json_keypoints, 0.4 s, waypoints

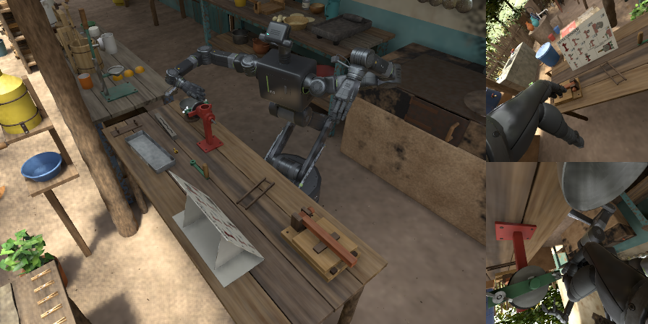R 382 -323 200, 26 97 1, -67 18 -72, 0, tips 22 45 81, 17 51 126, 6 43 77, -10 40 69, -23 39 61. L 351 454 398, 0 0 -100, -100 0 0, 96, tips 15 12 123, 21 -106 124, 4 -106 125, -13 -107 122, -28 -104 102. Base. Camera 1452 889 1171, -56 -49 -67, -62 78 -5
{"right": {"points": [351.2, -438.7, 199.2, 389.1, -324.7, 207.1, 375.7, -321.0, 192.7], "thumb": [22.1, 45.2, 81.3], "index": [16.6, 51.2, 125.5], "middle": [5.9, 43.1, 76.6], "ring": [-9.8, 39.5, 69.3], "little": [-22.5, 38.6, 60.8]}, "left": {"points": [351.1, 454.6, 517.7, 293.1, 454.3, 397.7, 409.1, 454.6, 397.7], "thumb": [15.1, 12.0, 123.1], "index": [21.1, -105.7, 124.2], "middle": [4.0, -106.2, 125.3], "ring": [-12.5, -106.9, 121.5], "little": [-28.1, -104.4, 102.2]}, "base": [0.0, 0.0, 0.000]}

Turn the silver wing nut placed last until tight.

{"right": {"points": [357.4, -437.2, 222.1, 390.5, -321.6, 215.1, 378.5, -320.9, 199.1], "thumb": [21.0, 44.3, 80.3], "index": [17.6, 48.4, 124.7], "middle": [6.0, 43.5, 74.6], "ring": [-9.7, 40.4, 65.7], "little": [-22.4, 38.6, 60.8]}, "left": {"points": [351.1, 454.9, 517.6, 293.2, 454.4, 397.6, 409.2, 454.6, 397.7], "thumb": [15.0, 12.0, 123.1]}, "base": [0.1, 0.0, 0.000]}
